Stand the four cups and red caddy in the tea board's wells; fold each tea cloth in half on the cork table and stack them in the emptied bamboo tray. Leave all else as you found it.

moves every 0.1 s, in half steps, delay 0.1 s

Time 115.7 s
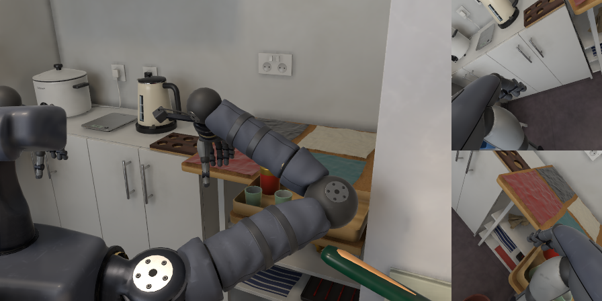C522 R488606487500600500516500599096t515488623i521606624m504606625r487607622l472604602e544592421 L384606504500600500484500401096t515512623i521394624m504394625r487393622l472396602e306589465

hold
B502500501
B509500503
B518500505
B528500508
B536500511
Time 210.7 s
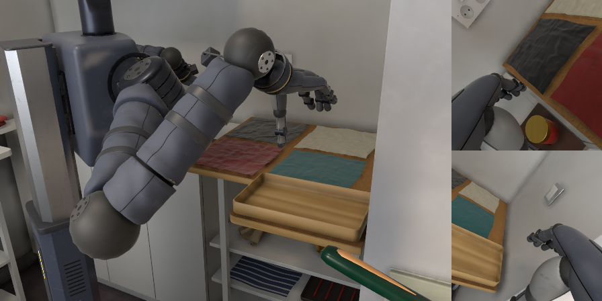C522 R533560440522594526560466572096t515488623i521606624m504606625r487607622l472604602e458576380 L475607620500600500423500436096t515512623i521394624m504394625r487393622l472396602e379554630

L543500480500510500500 B500500525
L541500480500510500500 B500500524
L541500480500510500500 B500500523
L541500478500510498500 B500500523
R500500498 L541500480500510498500 B500500523
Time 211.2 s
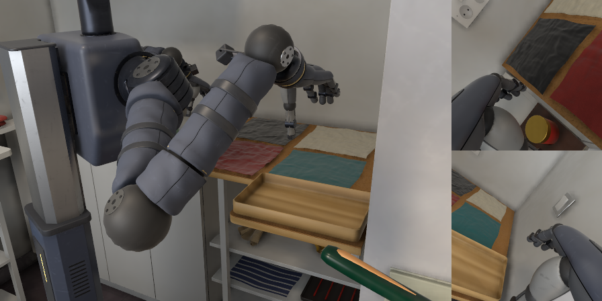C522 R537560451519594528553466578096t515488623i521606624m504606625r487607622l472604602e469576385 L475607620500600500423500436096t515512623i521394624m504394625r487393622l472396602e379557629

L539500480500508500500 B500500522
R498500498 L539498480500508500500 B500500521
R498500496 L537498480500508500500e538498506 B500500521
L535500482500508500500 B500500520
R498498498500502500500 L535500484500508500500 B500500519
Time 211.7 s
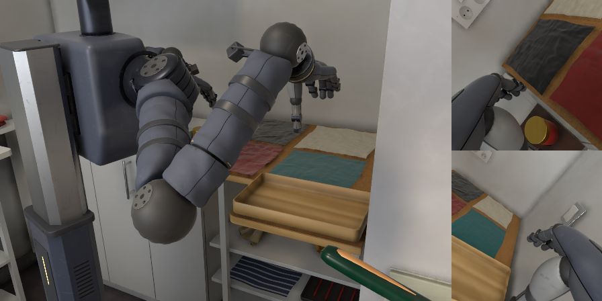C522 R540560460517594530547466582096t515488623i521606624m504606625r487607622l472604602e477576389 L476607620500600500423500436096t515512623i521394624m504394625r487393622l472396602e379558628

R498498496 L535500482500508500500 B500500517
L533500484500508498500 B500500517
R500500496 L531500484500508498500 B500500516
R498500496 L529500485500508500500 B500500514
R498500494500502500500 L527500487500506500500 B500500512
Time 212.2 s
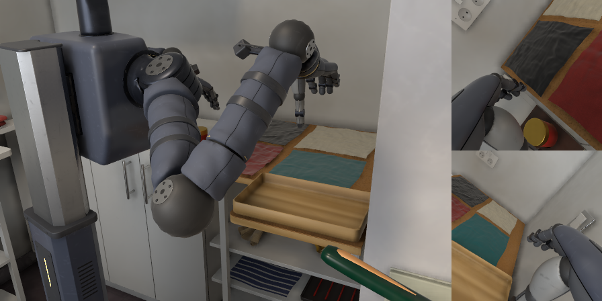C522 R542560467515594530542466584096t515488623i521606624m504606625r487607622l472604602e483576393 L477607619500600500422500437096t515512623i521394624m504394625r487393622l472396602e380559626

R498500494 L525500487500506500500 B500500512
R498500496 L521500489 B500500511
R498500496 L518498491500504500500 B500500509
R498500494500502500500 L519498489500504500500 B500500507
R498500494 L516500491500504500500 B500500506
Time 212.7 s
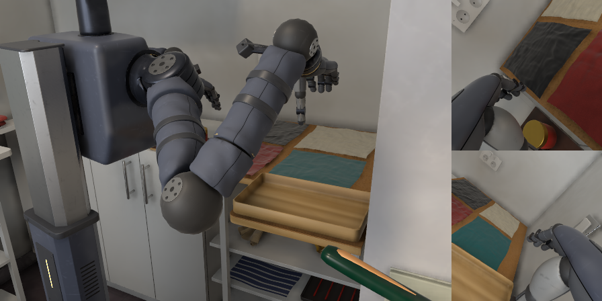C522 R542560470514594531540466585096t515488623i521606624m504606625r487607622l472604602e485577395 L478607618500600500422500438096t515512623i521394624m504394625r487393622l472396602e381560625

R498500494 L512500493500504500500 B500500505
R498500494 L510500495 B500500503
R498500494500502500500 L508500496500502500500 B500500502
R498500494 L506500496
L504500496
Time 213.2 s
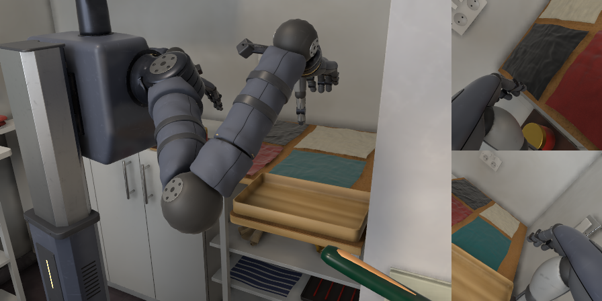C522 R542560470514594531540466585096t515488623i521606624m504606625r487607622l472604602e485577396 L480607618499600500421499439096t515512623i521394624m504394625r487393622l472396602e382560625

R500500496 L504500498
hold
R500498498500502500500 L502500500
hold
R498500500
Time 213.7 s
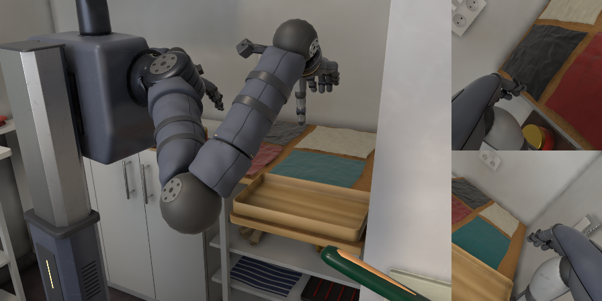C522 R542560469515594531541466585096t515488623i521606624m504606625r487607622l472604602e484577396 L480607617500600500421499439096t515512623i521394624m504394625r487393622l472396602e383560625

hold
L500500500500502500500
R500500502 L498500500e494492502
R500500500 L500500500500498500500
hold
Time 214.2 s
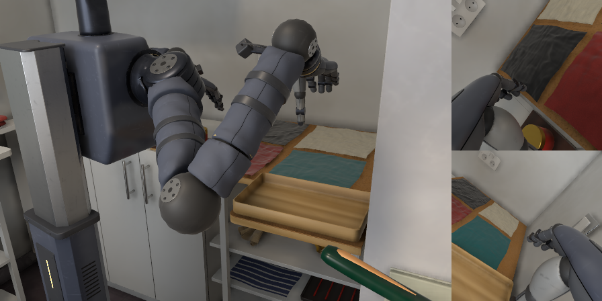C522 R542560470515594531541466585096t515488623i521606624m504606625r487607622l472604602e484577396 L480607618500600500421500439096t515512623i521394624m504394625r487393622l472396602e383559625

hold
hold
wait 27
R503504512t500505501i500495501m500494500r500494500l500496502 L498500496t500488501i500505501m500507500r500506500l500504502
R507510526498500502500t500512501i500488501m500488500r500488500l500491505 L497502490t500482501i500512501m500513500r500512500l501509505
R512518545494498502500t500512501i500487501m500488500r500488500 L495504482t500484501i500514501m500513500r500512500
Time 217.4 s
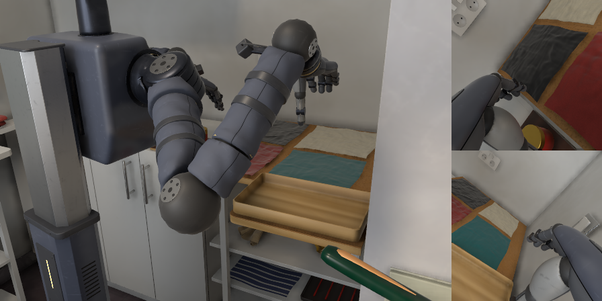C522 R543561471514594531541466585096t515491624i521602625m504603625r488603622l472602604e485576396 L480607617500600500421500438093t515505624i521398625m504398625r487397622l472398604e383560625

R517524559494498502500t500513500i500489500m500488500r500488500l501494503 L495504476500498500500t500486500i500512500m500513500r500512500l500506503
R522530573494496504500t500512500i500489500m500488500r500488500l501491503e556468503 L496504470t500487500i500512500m500512500r500512500l500508503
R526534583492496504500t500512500i500489500m500488500r500488500l500490502e572462508 L494506464500496500500t500490500i500512500m500512500r500512500l500509502
R528536590490498501500t500512500i500489500m500488500r500488500l500489501e581456514 L492508462t500496500i500511500m500510500r500512500l500511501
R526538589492498502500t500507500i500498500m500499500r500495500e583452524 L492508462500498500500t500498500i500505500m500505500r500505500l500506500
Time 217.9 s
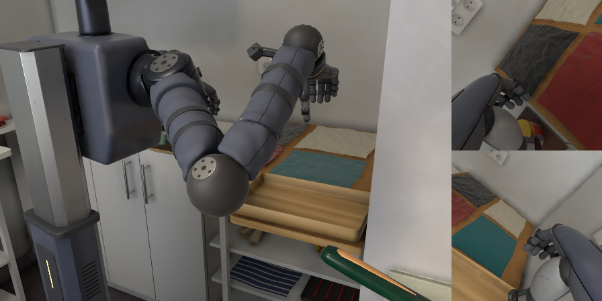C522 R548569490511597524540474588056t515511624i521582626m504583625r488583622l472586609e502566398 L479608609500600500423500436051t515484624i521419626m504419625r487417622l473413609e385561625

R520538589492496504500t502525495i500488498m500494498r500496500l500494500e585452530 L492508462500496500500t500501500i500501500m500499500r500504500l500507500
R516540589492496504500t500502500i500497500m500497500e588452542 L492508464500496500500t500494500i500503500m500501500l500504500
R508544588492498504500t501516496i500488498m500491499e586458550 L492510464500496500500t500500501i500501500m500501500
R498546588492498504500t499489502i500503501m500499501 L494510464500496500500t500494500i500505500m500503500
R486548585492496504500 L492512464t500501500i500499500
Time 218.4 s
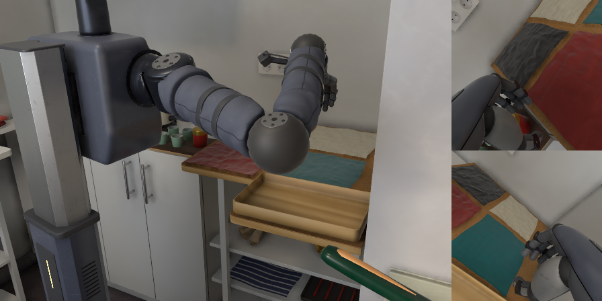C522 R551580514506599515538483591028t516529622i521570624m504574625r488577622l472579609e525554409 L477610599500600500425500434044t515482625i521424626m504422625r487423622l472421609e389564624

R476550581492494502500i500506501m500503501 L492514466500496500500i500499500
R464552574492494502500 L492516466500496500500
R455554568494494502500t500499500 L492516466500496500500
R447554561494494502500 L492520466
R441552555494494502500 L494522468
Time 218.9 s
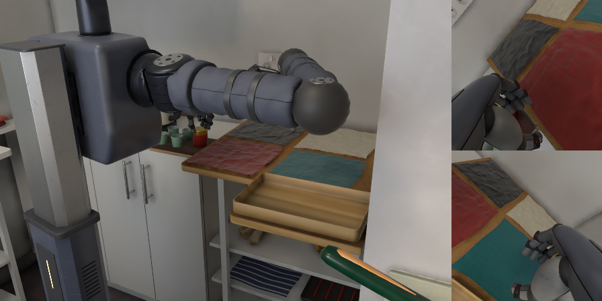C522 R542595534503600508533491594044t515517625i521576626m504576626r488577622l472579609e542547429 L475615589500600500427500431044t515482624i521424626m504424625r487423622l472421609e393569622

R435552553494494502500 L493524472
R433552551494494502500e542494586 L493526472
R435554549494494502500e537498592 L493528476
R438556547492492504500e529504602 L493530478
R442566541 L495532480
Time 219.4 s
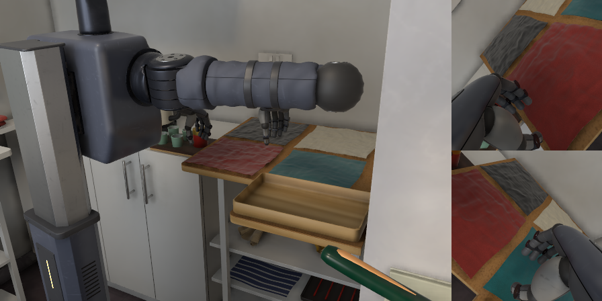C522 R524610547501600501527498596044t515518624i521576626m504576626r488577622l472579609e552547454 L473622581500600500427500431044t515482624i521424626m504424625r487423622l472421609e396574620

R452572536 L495534484
R467574522 L497530488500498500500
R479566511 L497528490
R488552505 L498520494
R494536502 L500514498
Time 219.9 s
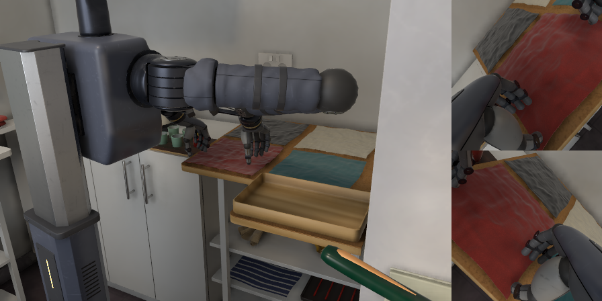C522 R514628554500600500526500597044t515518624i521576626m504576626r488577622l472579609e554556468 L472630578500600500428500431044t515482624i521424626m504424625r487423622l472421609e397580618

R498518502
hold
hold
hold
R500502498 L500504500
R500510500 L500510500
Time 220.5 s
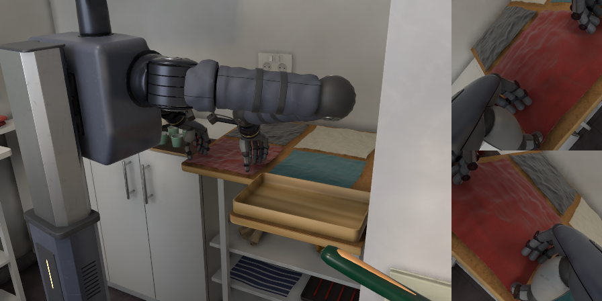C522 R514632555500600500526500597044t515518624i521576626m504576626r488577622l472579609e554558468 L472631578500600500428500431044t515482624i521424626m504424625r487423622l472421609e397581618

R500514500 L498514500
R500514500 L500514500
R500512500 L500510500
R498508500
R498506500
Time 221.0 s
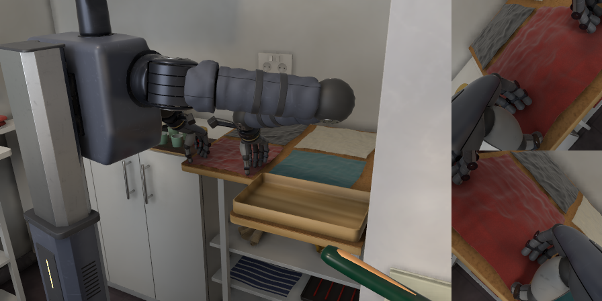C522 R514635555500600500526500597044t515517624i521576626m504576625r488577622l472579609e554560469 L472634578500600500428500431044t515482624i521424626m504424625r487423622l472421609e396582618

R498508498
L500504500
R500506500
hold
L500504500
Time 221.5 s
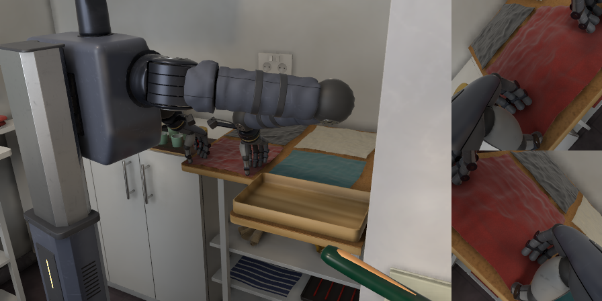C522 R514635555500600500526500597044t515517624i521576625m504576625r488577622l472579609e554560469 L472635578500600500428500431044t515482624i521424625m504424625r487423622l472421609e396582617

Ri500501500
Rt501500500 Lt500501500
hold
Rm500501500
hold
Rt500505500i500495500m500495500r500495500l500495500 Lt500496500i500505500m500505500r500505500l500506500
hold
Ri500495500r500495500l500495500 Lt500495500i500506500m500505500r500505500l500506500
R500506498t501502500i500494500m500495500r500495500l500495500 Li500506500m500505500r500505500l500506500
Rt501501500i500494500m500495500r500495500l500495500 L500506502t500495500i500506500m500505500r500505500l500505500
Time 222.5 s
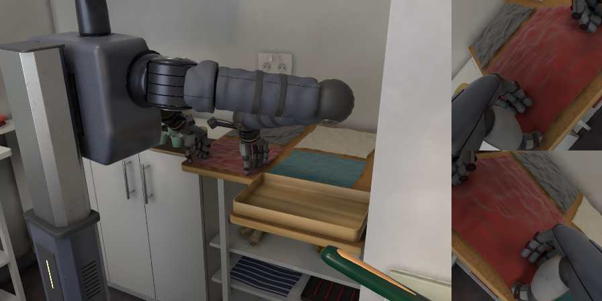C522 R514635555500600500526500597040t514517625i521573626m504572625r488571622l472572609e554560469 L472635578500600500428501431037t515481624i521427626m504430625r487429622l472429609e396582617

Ri500493500m500495500r500495500l500495500 Lt500495500i500507499m500505500r500505500l500505500
Ri500498499m500495500r500495500l500495500 Lt500494500i500508499m500505500r500505500l500505500
Rm500495500r500495500l500495500 L498504500t500493499i500503499m500505500r500505500l500505500
Rm500495500r500495500l500495500 Lt500493500m500505500r500505500l501505500
Rm500495500r500495500l500495500 L502506502t500493500m500505500r500505500l501505500
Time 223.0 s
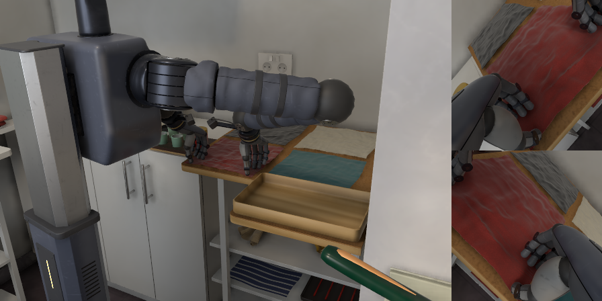C522 R514635555500600500526499597036t515518625i521572625m504565626r488562622l472564609e554560469 L472635577500600500428500431028t515478625i521432625m504438625r487438622l472437609e396582617

R500508498m500494500r500495500l500495500 Lt500498500m500505500r500505500l500505500
Rt501509499i500497500m500497499r500501500l500501500 Li500499500m500505500r500506500l500504500
Rt502523495i500490498m500494497 L502504504m500505500r500506500l500505500
Rt503535489i500483495m501490495r500502500 Lm500505500r500506500l500505500
Rt504534487i500483495m501489496r500499500l500499500 Li500499500m500505500r500506500l500505500
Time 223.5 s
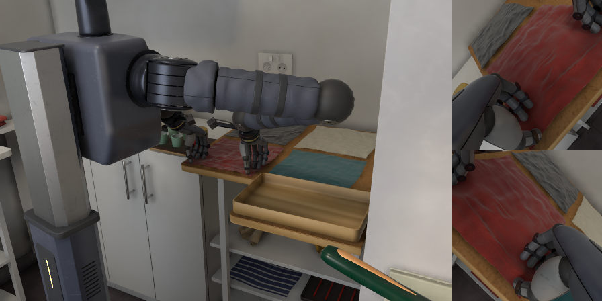C522 R514635554500600500525500597008t516537621i521561623m504559624r488561622l472563609e553560469 L472635577500600500428500431025t515478625i521431625m504446625r487446622l472445609e396582617

Rt502521492m501491498r500497500l500497500 L500506502m500505500r500506500l500505500
R500504500i499491498m500492499r500496500l501496500 Lm500505499r500505500l500505500
R500506500t502515494i499489497m500491498r500496500l501496500 Lt501494499m500504499r500501500l500502500
Rt502516492i499487496m500490497r500495500l500495500 Lt502480496i500507499m500504498r501493499l501494500
Rt502517492i499486495m500489497r500495500l500495500 Lt503468491i499513497m500505497
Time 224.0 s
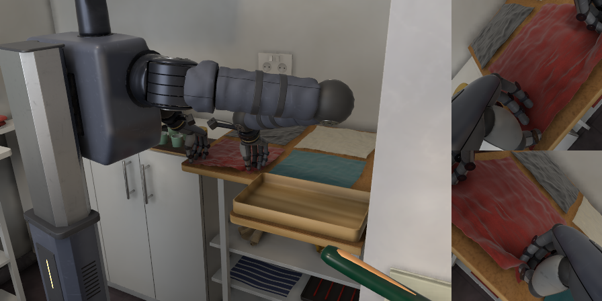C522 R514635555500600501525499597000t517545619i521558624m504555624r488556622l473558609e553560469 L472635577500600500428500431020t515476625i521431625m504452625r487450622l472449609e396582617

Rt502518491i499486495 Lt504460485i499518495m501508496r500495500
R500508496t502519491i500485495r500497500l500497500 Li499514495m501508496r500501500l500501500
Rt503520490m501489496 Lt502483491i500511496m500507497r500503500
Ri500484494r500498500l500498500 L500504500t501486493i500512496r500503500l500503500
R500508494t502521489i498483493m502488495r500498500l500498500 Lr500502500l500502500
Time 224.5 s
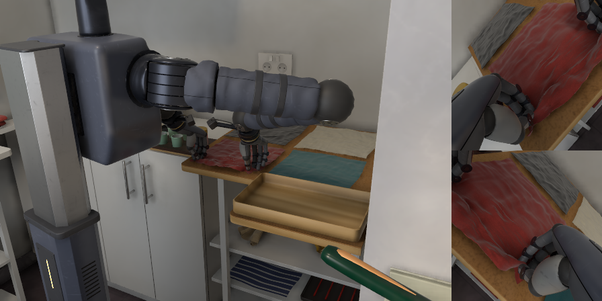C522 R514635555500600501525499597000t517545620i522557624m503552625r488551622l472553609e554560469 L472635578500600500428500431000t518450618i521440623m506458622r488448621l473446609e396583617

Rt502522489r500498500l500498500 L500504500i499513496m499505498r500502500l500502500
Lt501485493
R500508496m500489495 Lt501485492r500502500l500502500
R500508498 Li499513495r500502500l500502500
R500506498i501482493m500488495r500499500l500499500 L500506500t502488493r500502500l500502500
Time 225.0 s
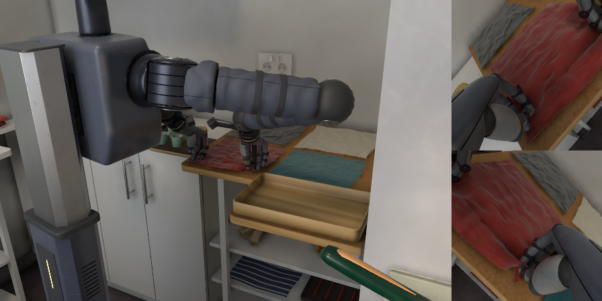C522 R514635555500600501525499597000t516545620i519557625m504552625r488549622l472551609e554560469 L472635578501600500428501431000t516446617i521442624m505462621r488451621l472449609e396583617

R502500500500500500500 L502500500500500500500t499512508i500500502m499492505r500502500l500502500
Rt502523488
Ri497481492m502490495r500498500l500498500 Li500502501r500501500
Rt502524488 Lt499505503i500505500
Rm503490495 Lt499502502i500506500m500497501
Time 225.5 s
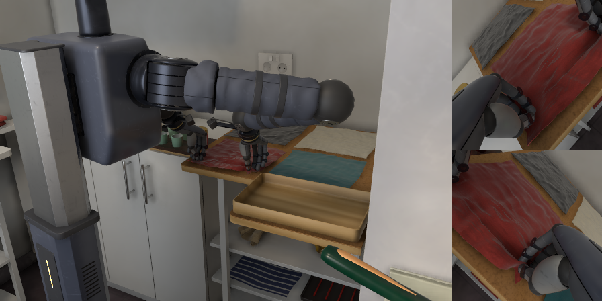C522 R514635555500600501525499597000t516545621i517558625m502548625r487547622l472549609e553560469 L472635578501600500428501431000t516453623i522443626m504456624r488453621l472451609e396583617

Ri503480492 Li499506500
Ri504479492 Lt499500501i499508499
Li500509498
Rt499524487m501492496 L500506500t500491496i499510496m500501499
Lt502476490i498518493m500504498
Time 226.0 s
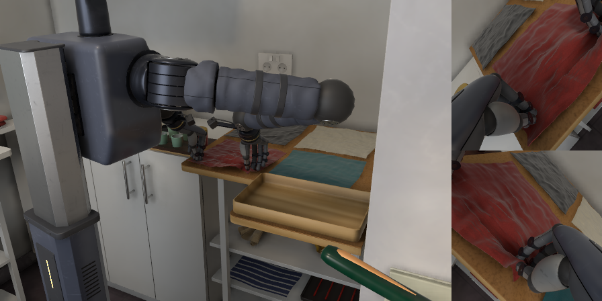C522 R514635555500600501525499597000t522546621i528556626m504544623r488547622l472548609e554560469 L472635578501600501428501431000t516454625i522446627m504456624r488453621l472451609e396582617

Rt498524487 Lt504465481i497525489m501507496
hold
Rt498524487
Lm502506496
Li497524489
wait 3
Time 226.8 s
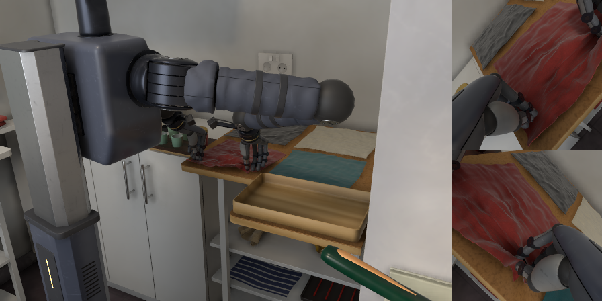C522 R514635555500600501525499597000t522547621i529557626m504541622r488547622l472548609e554560469 L472635578501600501428501430000t514449623i522446627m503457624r488453621l472451609e396582617

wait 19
L500504496t505471483
L500500496t504484491i498513494m501498499r499492502l498493502
L500498496t501514501i499491500m500478503r498477503l498480503
L500494498t501538503i499473500m499467503r498464501l499470501
L500490500500502502500t500538503i499472499m500463503r500475499l502472498
L500486502t500530500i499479498m501479499r502488498
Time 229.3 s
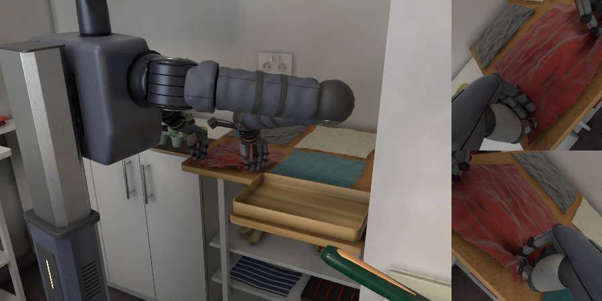C522 R514635555500600501525499597000t522547621i529557626m504541622r488547622l472548609e554560469 L472633578500600500428500431039t515478626i522423627m503425627r486421623l471422611e396582618

L502486502m501490498r502494498l502491498
L504488502
L506492504
L508494508
L507496510
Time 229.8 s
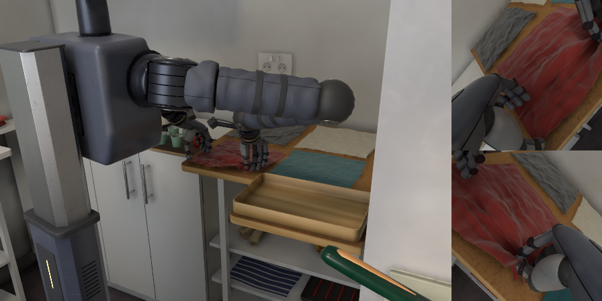C522 R514635555500600501525499597000t522547621i529557626m504541622r488547622l472548609e554560469 L473631579500600500427500431061t515491624i521415625m504415625r488415622l472413609e397580618

L508498508
L508502508
L508506508
L506508506
L504508502
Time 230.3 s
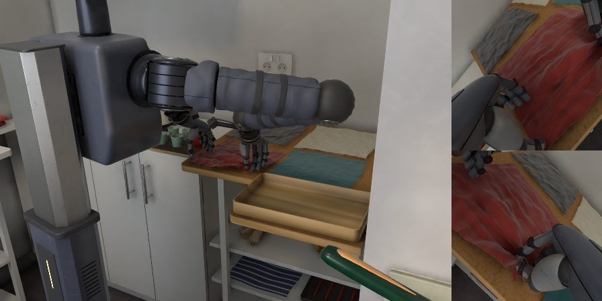C522 R514635555500600501525499597000t522547621i529557626m504541622r488547622l472548609e554560469 L475631581500600500427500431061t515491624i521415625m504415625r488415621l472413609e397580618

L502506500498502500500
L500506500
L498504502500500500500
hold
hold
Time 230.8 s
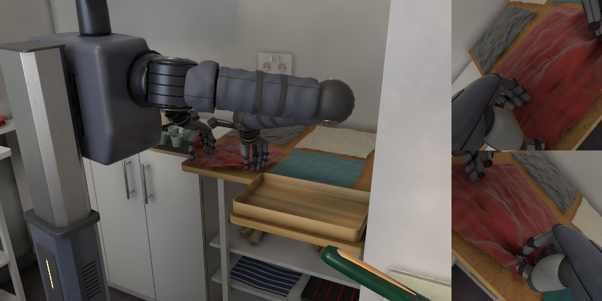C522 R514635555500600501525499597000t522547621i529557626m504541622r488547622l472548609e554560469 L475633581500600500427500432061t515491624i521415625m504415625r488415621l472413609e396581618

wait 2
L500502500
L500508500
L500510500
L500508500
L500506500
hold
